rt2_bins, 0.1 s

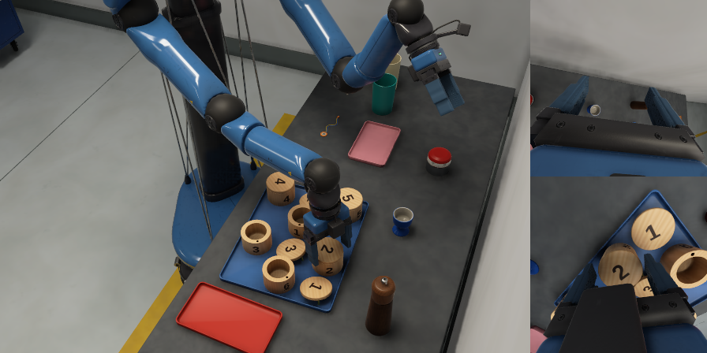R 746 -52 69, 15 1 -99, 6 -100 0, 83. L 737 255 361, 75 4 -66, 44 -77 45, 94. Camera 1418 -508 1146, -64 29 -71, 47 88 -6

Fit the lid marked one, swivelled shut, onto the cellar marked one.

0 129 128 134 128 124 128 31 128 128 128 128 128 128 0
